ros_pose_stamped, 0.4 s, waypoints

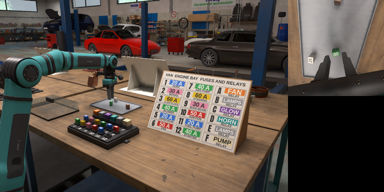R 765 120 62, 0 0 -100, -92 -40 0, 30. Base. Camera -164 -961 483, 72 63 -28, 65 -76 -1
pose: {position: {x: 0.7647, y: 0.1203, z: 0.0623}, orientation: {x: 0.837, y: -0.548, z: 0.002, w: 0.001}}
gripper: {position: 0.0299}
base: {forward: 0.0000, left: 0.0000, turn_left: 0.000}

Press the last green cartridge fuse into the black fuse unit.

pose: {position: {x: 0.7655, y: 0.1187, z: 0.0614}, orientation: {x: 0.837, y: -0.547, z: 0.001, w: 0.000}}
base: {forward: 0.0000, left: 0.0001, turn_left: 0.000}
